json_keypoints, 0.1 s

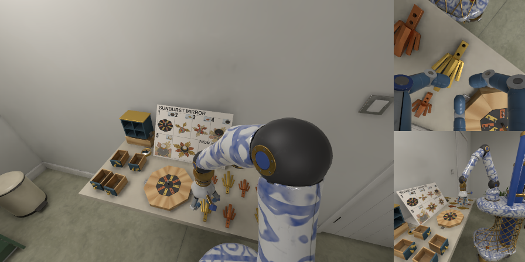R 372 147 57, -1 0 -100, 12 99 0, 32, tips 0 -24 132, 21 12 133, -20 12 133. Base. Camera 26 155 717, 78 4 -63, 5 -100 0
{"arm": {"points": [372.6, 147.1, 177.3, 368.6, 121.6, 57.4, 374.8, 172.8, 57.3], "thumb": [0.0, -23.8, 132.4], "index": [20.8, 12.1, 132.6], "middle": [-20.3, 12.0, 132.5]}, "base": [0.0, 0.0, 0.000]}

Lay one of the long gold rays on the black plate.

{"arm": {"points": [373.7, 145.3, 172.1, 369.4, 119.5, 52.1, 376.2, 171.2, 52.1], "thumb": [0.0, -23.7, 132.4], "index": [21.0, 12.4, 132.7], "middle": [-20.7, 11.8, 132.2]}, "base": [0.2, -0.1, 0.000]}
